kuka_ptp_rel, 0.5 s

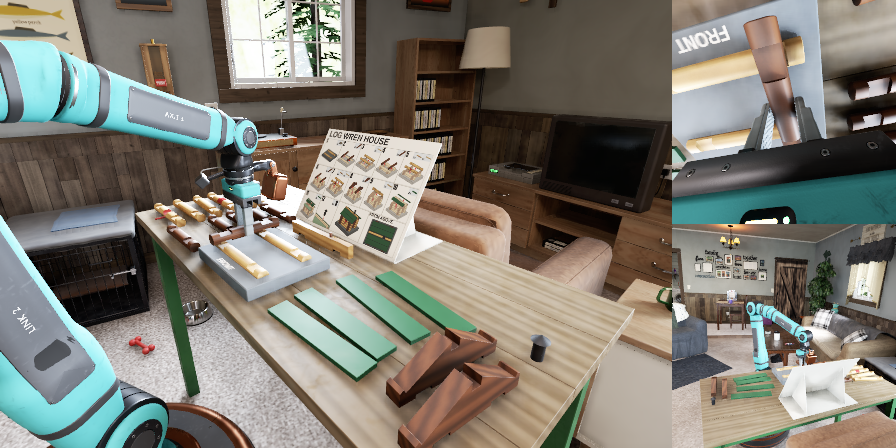R joints -25 -17 125 0 72 25, 428 174 70, 0 0 -100, 0 100 0, 28. Camera 77 -614 405, 59 72 -37, 77 -64 -2

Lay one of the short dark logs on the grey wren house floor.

PTP_REL {A1 -0.23, A2 0.26, A3 0.61, A4 0.01, A5 -0.82, A6 0.73}
GRIP(25.1)
